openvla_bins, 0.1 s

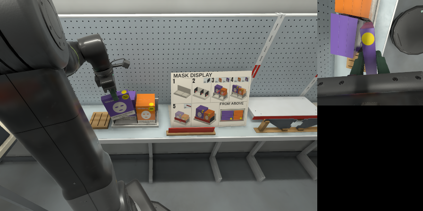R -192 -44 661, 9 66 75, 30 70 -65, 24. Base. Head -36 42. Camera 653, 0 -74 -67

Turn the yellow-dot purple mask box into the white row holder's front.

128 126 131 130 137 139 0 128 128 128 128 128
